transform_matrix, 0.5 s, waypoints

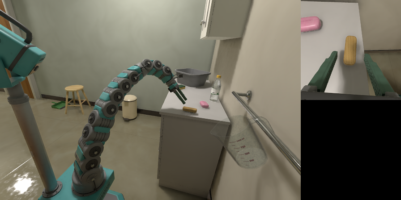R 506 -466 84, -8 -67 -73, -99 12 1, 60. Camera -379 -456 439, 89 23 -39, 26 -96 3
matrix: -0.082 -0.993 -0.085 0.506 -0.729 0.118 -0.674 -0.466 0.679 0.007 -0.734 0.084; gripper: 0.060

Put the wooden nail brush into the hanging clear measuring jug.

matrix: -0.082 -0.993 -0.085 0.502 -0.729 0.118 -0.674 -0.492 0.679 0.007 -0.734 0.024
